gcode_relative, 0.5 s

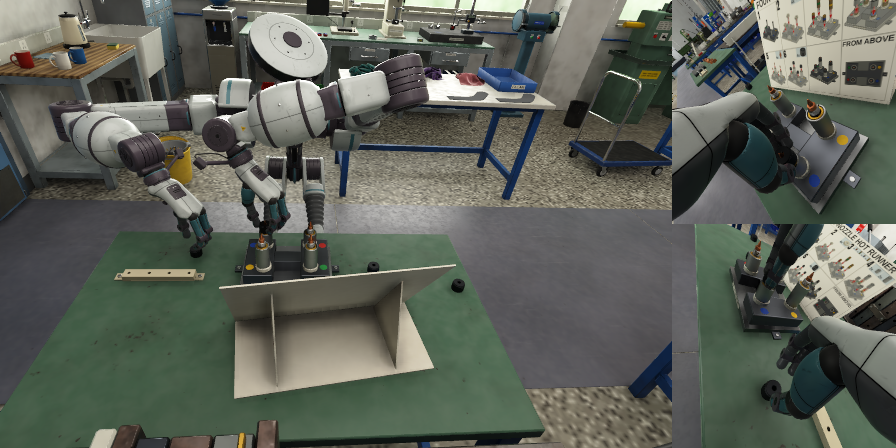R 587 -261 64, 0 0 -100, 64 77 0, 39, tips 21 29 153, 34 88 155, 9 88 154. L 604 -64 122, 0 0 -100, -44 -90 0, 24, tips 22 -36 152, 34 -80 154, 9 -80 154. Base. Camera 1422 32 717, -81 9 -58, 7 100 6

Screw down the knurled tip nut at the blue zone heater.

T1 G91 G1 X0.0 Y0.0 Z0.0 A0.0 B0.0 C0.0 S39.0
T2 G91 G1 X-0.7 Y1.2 Z-0.7 A-0.2 B0.2 C-55.0 S8.0
T2 M100 (thumb) 0.4 -1.1 -0.1
T2 M100 (index) -0.3 1.1 0.0
T2 M100 (middle) 0.0 1.1 0.3
